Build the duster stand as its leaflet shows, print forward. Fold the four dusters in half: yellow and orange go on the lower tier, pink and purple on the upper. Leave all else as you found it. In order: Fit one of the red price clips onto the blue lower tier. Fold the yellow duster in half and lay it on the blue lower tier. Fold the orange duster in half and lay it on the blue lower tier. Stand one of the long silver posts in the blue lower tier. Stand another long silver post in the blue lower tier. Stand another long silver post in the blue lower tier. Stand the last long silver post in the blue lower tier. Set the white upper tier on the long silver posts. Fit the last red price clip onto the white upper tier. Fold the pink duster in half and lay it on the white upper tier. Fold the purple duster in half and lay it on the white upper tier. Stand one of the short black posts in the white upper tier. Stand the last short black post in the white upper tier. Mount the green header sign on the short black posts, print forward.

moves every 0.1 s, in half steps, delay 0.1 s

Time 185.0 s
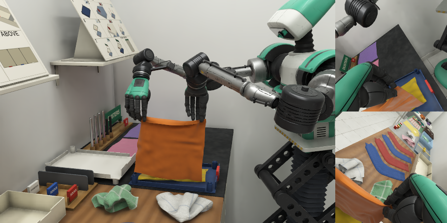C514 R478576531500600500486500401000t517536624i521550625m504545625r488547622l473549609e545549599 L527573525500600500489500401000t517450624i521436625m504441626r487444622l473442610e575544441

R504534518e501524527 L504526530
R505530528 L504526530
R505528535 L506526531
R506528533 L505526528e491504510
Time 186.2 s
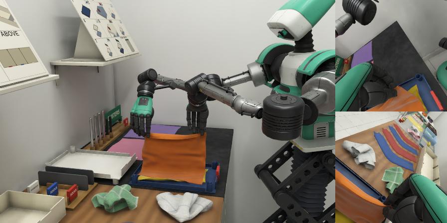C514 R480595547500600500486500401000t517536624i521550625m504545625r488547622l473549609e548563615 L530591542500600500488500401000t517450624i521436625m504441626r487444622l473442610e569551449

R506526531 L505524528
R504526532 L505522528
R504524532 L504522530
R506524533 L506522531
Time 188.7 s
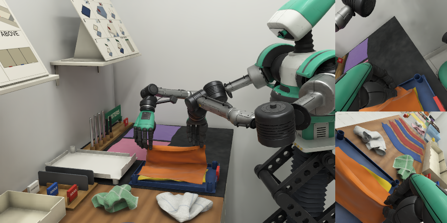C514 R481612559500600500487500401000t517536624i521550625m504545625r488547622l473549609e553572623 L530605548500600500489500401000t517450624i521436625m504441626r487444622l473442610e567557452

R495518480 L492528461
R494520482 L491530463e514502485
R494520482 L492532467e514500487
R495520480 L492534467
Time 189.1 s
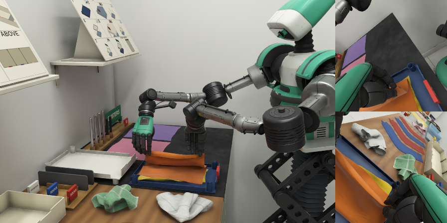C514 R480616554500600500487500401000t517536624i521550625m504545625r488547622l473549609e552572618 L528611539500600500488500401000t517450624i521436625m504441626r487444622l473442610e571558448

R496518482 L495532472
R497518487 L496530476
R498516491 L496526482
R498512491 L497522489
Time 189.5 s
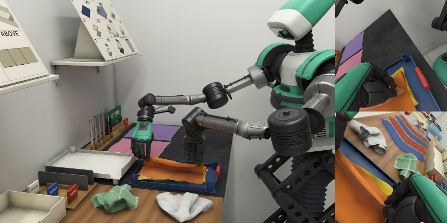C514 R479620551500600500486500401000t517536624i521550625m504545625r488547622l473549609e552572614 L527617533500600500488500401000t517450624i521436625m504441626r487444622l473442610e574559446

R497510495 L498516493
R499506498 L499512496
hold
L502502499
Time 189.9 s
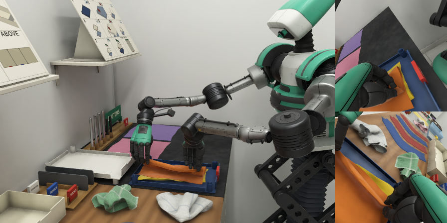C514 R479623550500600500486500401000t517536624i521550625m504545625r488547622l473549609e552572612 L526621531500600500488500401000t517450624i521436625m504441626r487444622l473442610e575561446

R500500500
hold
hold
R499496502 L499496502
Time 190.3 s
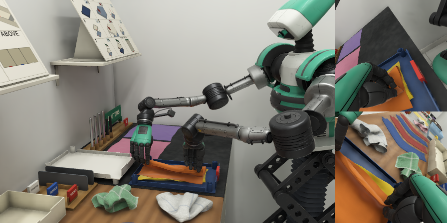C514 R479623549500600500486500401000t517536624i521550625m504545625r488547622l473549609e552572612 L526622531500600500488500401000t517450624i521436625m504441626r487444622l473442610e575561446

R501492504 L501492504
R502486507 L502488507
R504482509 L504484509
R505478514 L505478514
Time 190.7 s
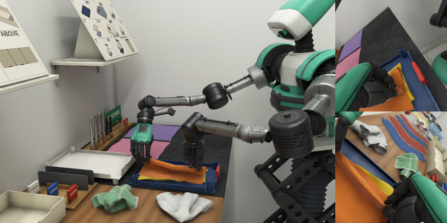C514 R479621550500600500486500401000t517536624i521550625m504545625r488547622l473549609e552572613 L526620532500600500489500401000t517450624i521436625m504441626r487444622l473442610e575561446

R506476518 L505474520
R508472523 L506474524
R509468527 L507472529
R508468531 L508472531
